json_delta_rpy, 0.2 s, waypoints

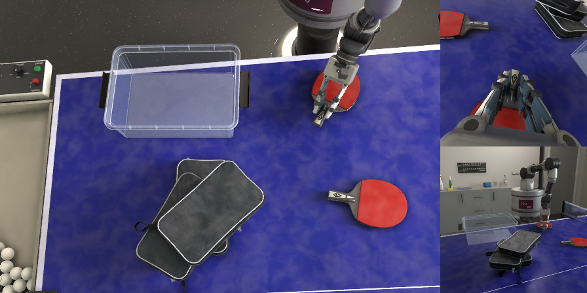R 430 177 55, 72 -3 -69, -5 -100 0, 25. Camera 1091 305 1441, -28 -24 -93, -46 89 -10

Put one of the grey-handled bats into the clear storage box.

{"arm": {"position": {"x": 2.0, "y": -6.4, "z": 27.6}, "rotation": {"roll": 0.0, "pitch": 0.2, "yaw": 0.0}, "grip": 0.00}}
